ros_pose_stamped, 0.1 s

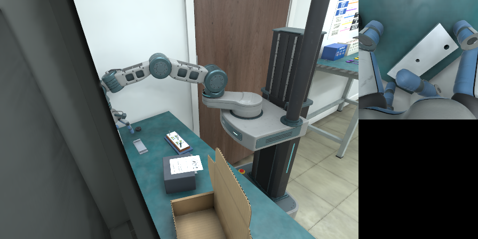R 710 -174 824, -1 0 -100, 99 10 -1, 46, tips 0 -89 158, 90 0 157, 0 -24 99, -89 0 157. Base. Camera 605 732 1405, -22 -82 -52, -95 31 -9
pose: {position: {x: 0.7099, y: -0.1742, z: 0.8236}, orientation: {x: -0.669, y: -0.743, z: 0.002, w: 0.002}}
gripper: {position: 0.0464}
thumb: {thumb_x: 0.0000, thumb_y: -0.0893, thumb_z: 0.1576}
index: {index_x: 0.0895, index_y: 0.0000, index_z: 0.1573}
middle: {middle_x: 0.0000, middle_y: -0.0239, middle_z: 0.0986}
ring: {ring_x: -0.0890, ring_y: 0.0000, ring_z: 0.1572}
base: {forward: 0.0000, left: 0.0000, turn_left: 0.000}

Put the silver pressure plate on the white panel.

pose: {position: {x: 0.7100, y: -0.1742, z: 0.8185}, orientation: {x: -0.670, y: -0.743, z: 0.001, w: 0.000}}
gripper: {position: 0.0459}
thumb: {thumb_x: 0.0000, thumb_y: -0.0896, thumb_z: 0.1576}
middle: {middle_x: 0.0000, middle_y: -0.0240, middle_z: 0.0983}
base: {forward: -0.0001, left: 0.0000, turn_left: 0.000}
